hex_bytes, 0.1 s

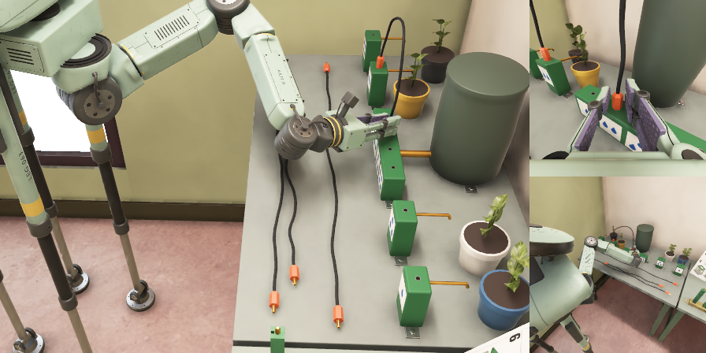R 259 807 1070, 83 23 50, 52 -4 -85, 24. Base. Camera 905, -1 67 74, 100 1 0

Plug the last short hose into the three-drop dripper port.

81980679E800800800BF3800800800
